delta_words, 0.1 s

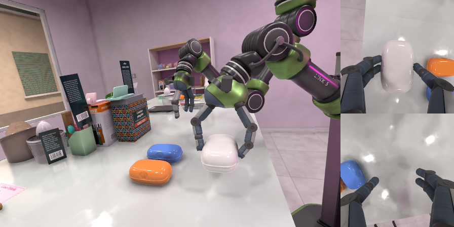R 33 151 649, -8 100 4, 52 1 85, 80, tips 0 -49 145, 12 48 147, -12 48 147. L 87 162 329, -24 90 -36, -92 -9 39, 65, tips 0 42 145, 12 -39 147, -12 -40 147. Camera 264, -3 23 97, 99 12 0

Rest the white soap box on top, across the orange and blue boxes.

R right 8 up 1 away 16 cw 1 open 1t500499500i500500500m500500500 L left 55 down 1 away 44 tipaway 0 close 15t500489499i500510499m500510499
